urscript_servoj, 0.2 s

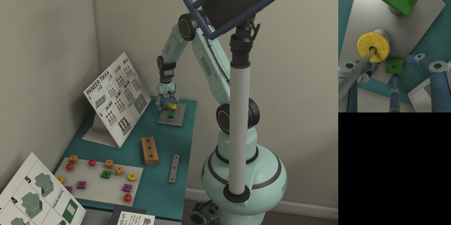R joints 36 36 103 8 35 -56, 384 -297 31, -1 0 -100, 97 23 -1, 52, tips 0 -34 147, 30 17 147, -29 17 147. Torso joints 269. Base. Camera -152 996 978, 30 -76 -58, -92 -39 4
servoj([0.6256, 0.6234, 1.7958, 0.1391, 0.6140, -0.9712])
rq_move(161)
set_thumb([0.000, -0.034, 0.147])
set_index([0.030, 0.017, 0.147])
set_middle([-0.029, 0.017, 0.147])
set_torso([0.269])
set_base([0.000, 0.000, 0.0000])

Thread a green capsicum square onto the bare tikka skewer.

servoj([0.6256, 0.6223, 1.7967, 0.1390, 0.6130, -0.9710])
rq_move(164)
set_thumb([0.000, -0.032, 0.147])
set_index([0.027, 0.016, 0.147])
set_middle([-0.027, 0.016, 0.147])
